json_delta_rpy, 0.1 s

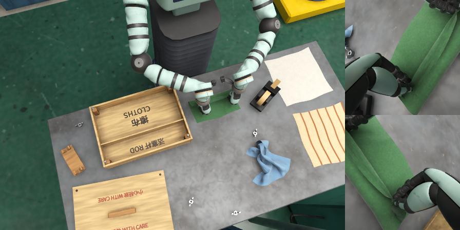R 489 -76 877, -44 -9 -89, 87 19 -45, 0, tips 11 35 104, 18 41 104, 3 44 105. L 483 79 877, -44 9 -89, -87 19 45, 0, tips 12 -33 105, 18 -44 106, 3 -46 105. Base. Camera 859 -358 2091, -29 10 -95, 31 95 1

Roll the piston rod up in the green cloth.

{"right": {"position": {"x": 1.5, "y": 0.7, "z": -0.4}, "rotation": {"roll": 0.2, "pitch": -0.9, "yaw": 0.0}, "grip": 0.33, "thumb": {"thumb_x": 0.5, "thumb_y": -2.5, "thumb_z": -1.0}, "index": {"index_x": -1.9, "index_y": 1.3, "index_z": -2.0}, "middle": {"middle_x": -0.4, "middle_y": 3.9, "middle_z": -1.6}}, "left": {"position": {"x": 1.5, "y": 0.0, "z": -0.5}, "rotation": {"roll": -0.2, "pitch": -0.5, "yaw": 0.0}, "grip": 0.32, "thumb": {"thumb_x": 0.0, "thumb_y": 1.5, "thumb_z": -0.7}, "index": {"index_x": -0.9, "index_y": 2.0, "index_z": -1.3}, "middle": {"middle_x": -0.2, "middle_y": -0.5, "middle_z": -1.4}}}
